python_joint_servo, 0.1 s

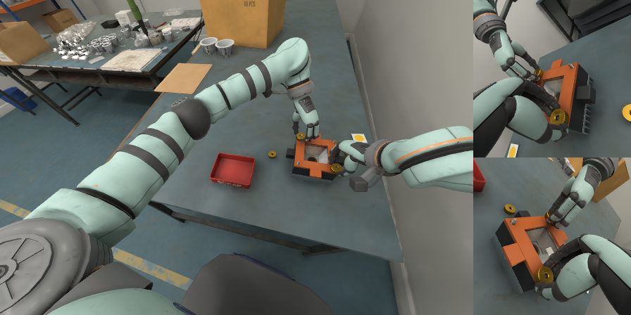R joints 96 68 -79 130 76 -73 88, 490 -98 86, 0 0 -100, 88 47 0, 23, tips 13 21 105, 17 56 106, 4 57 105. L joints 91 26 -51 56 144 -115 -43, 573 6 86, 0 -1 -100, 62 78 -1, 23, tips 13 -22 105, 18 -57 105, 4 -57 105. Torso joints 132. Base. Camera 216 31 464, 49 29 -82, 36 -92 -11
right.servo_j([1.671, 1.181, -1.372, 2.272, 1.319, -1.280, 1.531])
right.gripper.move(0.023)
right.move_thumb(0.013, 0.021, 0.105)
right.move_index(0.017, 0.056, 0.106)
right.move_middle(0.004, 0.057, 0.105)
left.servo_j([1.596, 0.462, -0.897, 0.975, 2.516, -2.005, -0.746])
left.gripper.move(0.023)
left.move_thumb(0.013, -0.022, 0.105)
left.move_index(0.018, -0.057, 0.105)
left.move_middle(0.004, -0.057, 0.105)
torso.move(0.132)
base.move(0.000, 0.000, 0.000)

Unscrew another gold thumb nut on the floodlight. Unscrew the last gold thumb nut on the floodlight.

right.servo_j([1.673, 1.174, -1.376, 2.274, 1.317, -1.302, 1.571])
right.gripper.move(0.008)
right.move_thumb(0.014, 0.029, 0.102)
right.move_index(0.017, 0.053, 0.104)
right.move_middle(0.004, 0.057, 0.104)
left.servo_j([1.601, 0.455, -0.900, 0.963, 2.518, -2.016, -0.755])
left.gripper.move(0.020)
left.move_thumb(0.013, -0.028, 0.103)
left.move_index(0.018, -0.054, 0.104)
left.move_middle(0.004, -0.057, 0.104)
